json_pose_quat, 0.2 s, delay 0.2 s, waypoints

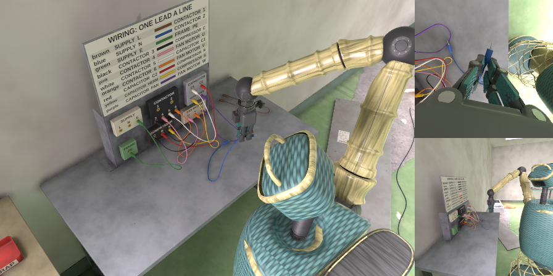R 519 -241 175, -1 -3 -100, -94 34 0, 10. Base. Camera -189 483 1193, 55 -42 -72, -61 -79 0
{"arm": {"position": [0.519, -0.241, 0.175], "rotation": [0.011, 0.573, -0.820, 0.010], "gripper": 0.010}, "base": [0.000, 0.000, 0.000]}

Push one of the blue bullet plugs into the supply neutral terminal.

{"arm": {"position": [0.538, -0.218, 0.295], "rotation": [0.011, 0.650, -0.760, 0.010], "gripper": 0.000}}
